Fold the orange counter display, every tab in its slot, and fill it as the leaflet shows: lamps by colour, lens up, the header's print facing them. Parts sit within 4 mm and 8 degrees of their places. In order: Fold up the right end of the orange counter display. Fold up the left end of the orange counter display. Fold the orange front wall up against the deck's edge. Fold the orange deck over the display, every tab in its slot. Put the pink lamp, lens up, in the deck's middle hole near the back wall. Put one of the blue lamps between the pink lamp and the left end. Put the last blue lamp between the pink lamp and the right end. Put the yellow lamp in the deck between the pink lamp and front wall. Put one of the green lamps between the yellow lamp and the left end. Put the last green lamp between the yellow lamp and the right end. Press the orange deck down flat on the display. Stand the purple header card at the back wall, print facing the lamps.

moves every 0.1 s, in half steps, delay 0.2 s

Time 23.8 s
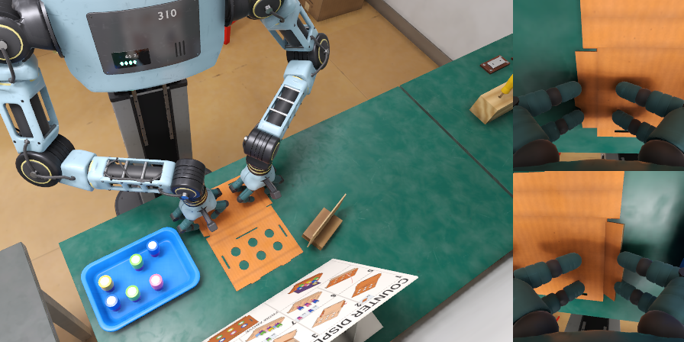C558 R486741364511599507416513447034t519476609i519526611m481526610r481476609e405689370 L520744386501600500415501447033t519524609i519475609m481476609r481523609e549679455

R520498512512500482500i500495498m500496498
R520504512514500480500i500496498
R520508512514500478500i500496499m500497499
R516512510514500478500 Lr500514507
R514512508512500478500
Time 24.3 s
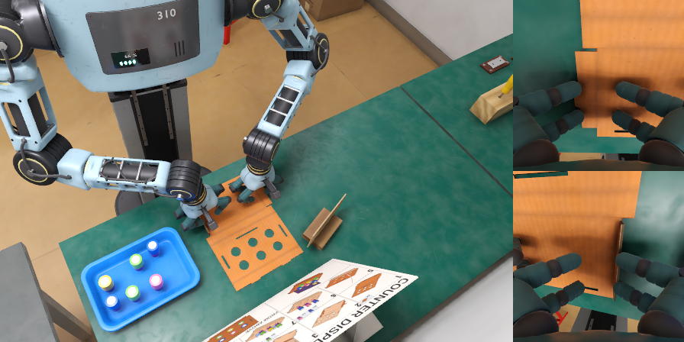C558 R489739366521597514418525448031t519476609i519524608m481523608r481476609e403690371 L520744386501600500415501447033t519524609i519475609m481476609r481523609e549679455

R512512506512500482500i500500501m500501501
R512512506510500486500m500502501
R510512506
R508512506i500501502m500502502
Ri500502502 Lr500514507
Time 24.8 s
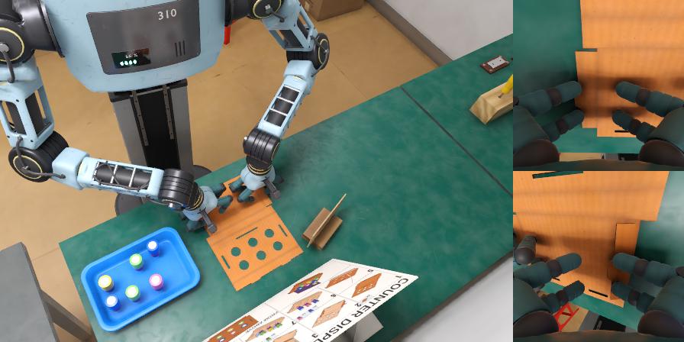C558 R493741368534592522423540451030t519476609i519522608m481523608r481476609e400690373 L520744386501600500415501447033t519524609i519475609m481476609r481524609e549679455

R504506502500500498500m500502502 Lt500504504
Ri500503502
Rm500502503 Lr500515507
Ri500503502m500503503
Ri500504503
hold
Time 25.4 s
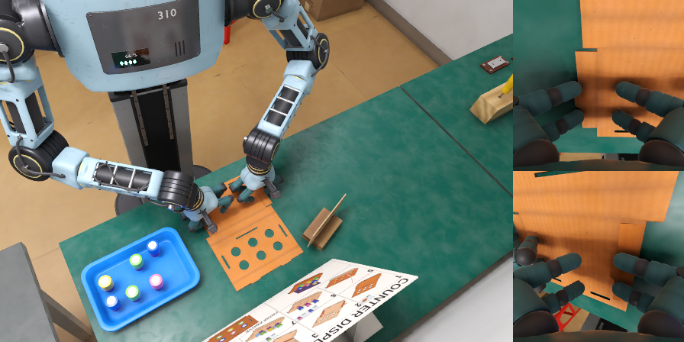C558 R493741369535591522424542451030t519476609i519522608m481523608r481476609e400690374 L520744386501600500415501447033t519524609i519475609m481476609r481524609e549679455

Rm500503504 Lt500504503
Ri500505503
hold
R500504498i500505503m500504504
R496498496 Lr500516507
R490496492500500502500i500505503
R484494490496500506500
R480496486494500510500i500504502
R476496482492500514500i500503501 Lt499503503
R472496480492500514500i500501500e492494482
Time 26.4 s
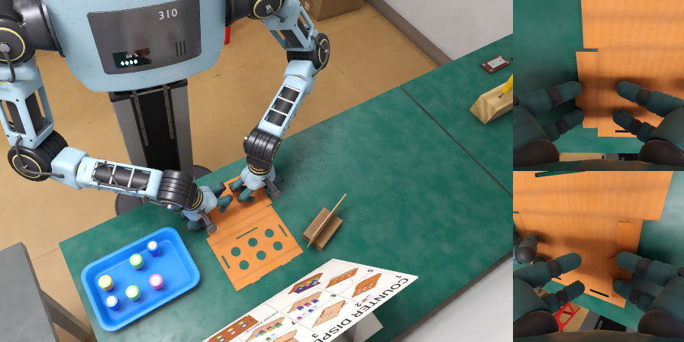C558 R492740368534591522423541451033t519476609i519526610m481525611r481476609e399690373 L521744386501600500415501447033t519525609i519475609m481476609r481524609e549679455

R468494478494500512500i500498498m500499498 Lt500503503
R474496484i500497498m500498498
R486498490498500504500m500498497
Lr500514507
Rm500499499 Lt501503504i500501500
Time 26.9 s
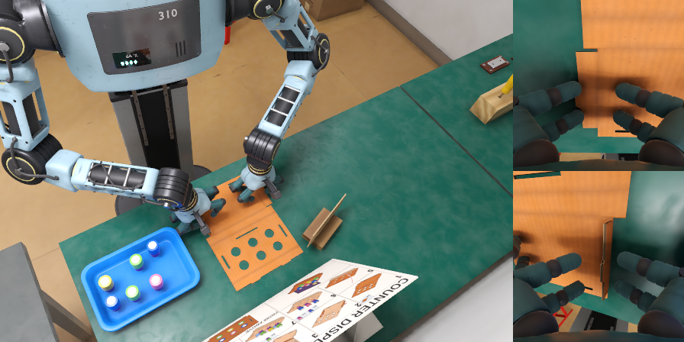C558 R486739364527595517420532449033t519476609i519526610m481526611r481476609e397689370 L520744386501600500415501447033t517524609i519475609m481476609r481525609e549679455

R500500498
hold
hold
hold
R500502498
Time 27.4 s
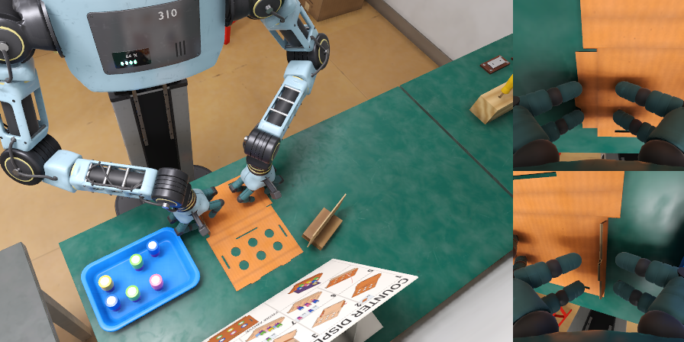C558 R486739364526595517420531449032t519476609i519524610m481524609r481476609e397689370 L520744386501600500415501447032t519524609i519476609m481476609r481524609e549679455

Lt499503503
hold
R500502498 Lr500514507
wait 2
Lt501504503r500513507
R500502498498500504500
R498504498492500512500
R498506498488500520500
R496508498484500524500
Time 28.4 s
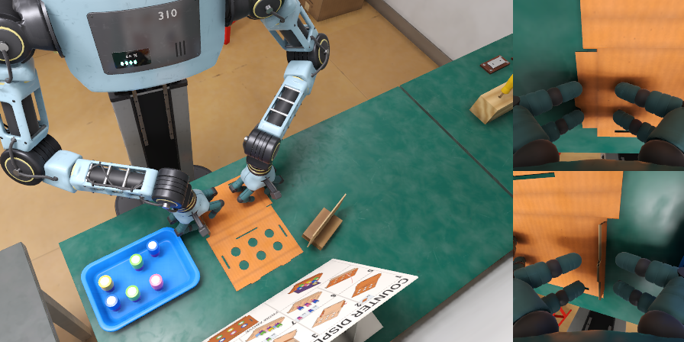C558 R486740364525595516419530449032t519476609i519524610m481524609r481476609e397689370 L520744386501600500415501447031t518524609i519476609m481476609r481524609e549679455

R498510498484500526500 L500512502
R498512498484500526500 L500498504
R500512500484500526500 L502490504500498500500t501504503
R500512500484500526500 L504492506496498506500
R500512500486500520500 L508496508490500514500t500498499i500504498m500504498r500498500
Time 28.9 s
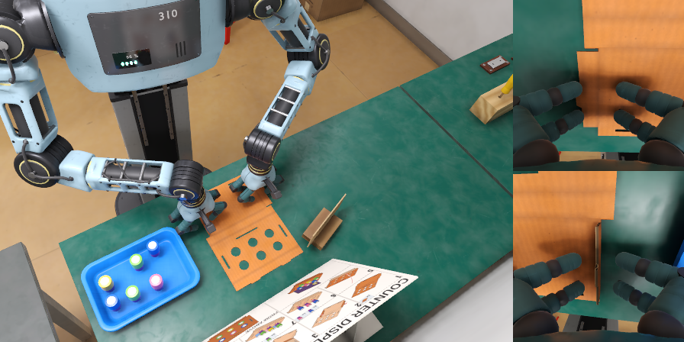C558 R485742363508600505416510447032t519476609i519524610m481524609r481476609e404689369 L521744386501600501415501447033t518525611i519476609m481476609r481526611e549679455

R498514502 L510498510488500518500t500491495i500511494m500511494r500485491
R498518502496500506500 L510498508488500518500t500486491i500516489m500517489r500476483
R498520502 Lt500487490i500515489m500515489r500478483
R496520502 Lt500505502i500491505m500491505r500506502
R494520500
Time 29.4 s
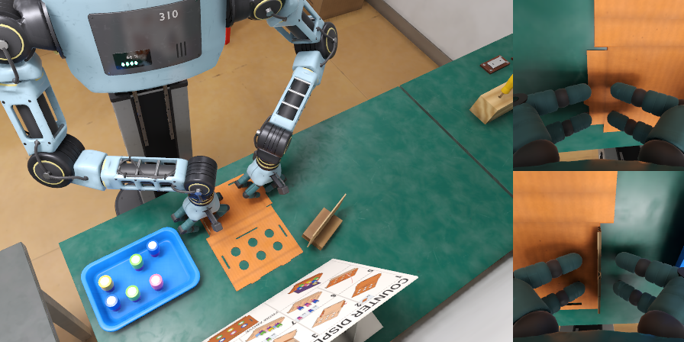C558 R485744363497600498416497446031t519477608i519524610m481524609r481477608e410689370 L522743387491599494416489447013t519517607i519488602m481488602r481514604e553674460

Rt500498502r500497502 Li500486507
R494518500t500497503r500497503
hold
Rt500496503r500496504
hold
